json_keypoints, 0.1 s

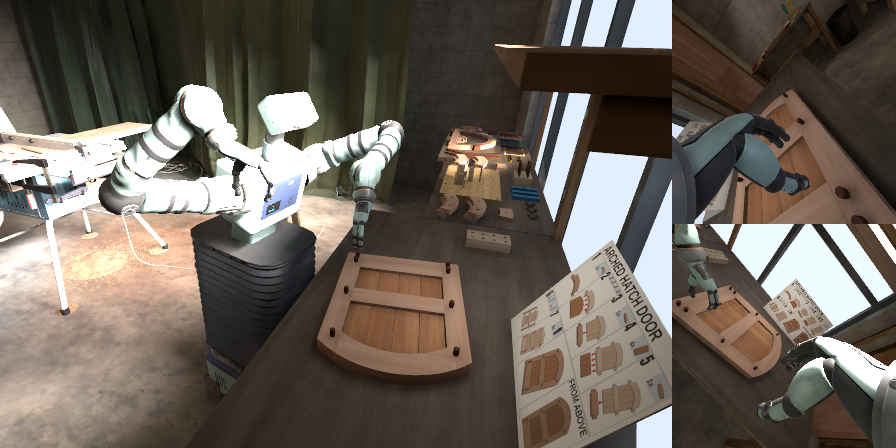R 401 -386 346, 0 0 -100, 96 29 0, 59, tips 12 3 104, 18 75 105, 3 75 105. L 491 -74 121, 8 -6 -100, -45 89 -9, 50, tips 13 -8 105, 20 -70 105, 6 -71 105. Base. Camera 968 -934 641, -49 76 -43, 84 55 1
{"right": {"points": [401.5, -386.0, 466.0, 363.7, -397.4, 346.1, 439.0, -374.3, 346.0], "thumb": [12.5, 3.4, 104.4], "index": [17.9, 74.7, 105.3], "middle": [3.5, 74.7, 105.4]}, "left": {"points": [481.2, -66.8, 240.6, 474.6, -43.2, 118.0, 506.4, -105.3, 124.3], "thumb": [12.7, -7.9, 104.7], "index": [20.1, -70.4, 105.1], "middle": [5.5, -70.7, 105.3]}, "base": [0.0, 0.0, 0.000]}

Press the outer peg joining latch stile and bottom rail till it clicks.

{"right": {"points": [401.4, -385.4, 466.2, 363.9, -396.9, 346.3, 438.7, -374.0, 346.2], "thumb": [12.6, 2.9, 104.3]}, "left": {"points": [471.7, -35.5, 221.0, 470.0, -13.9, 97.9, 483.3, -82.1, 105.6], "thumb": [12.7, -7.7, 104.7], "index": [20.1, -70.6, 105.1], "middle": [5.5, -70.8, 105.2]}, "base": [0.0, 0.1, 0.000]}
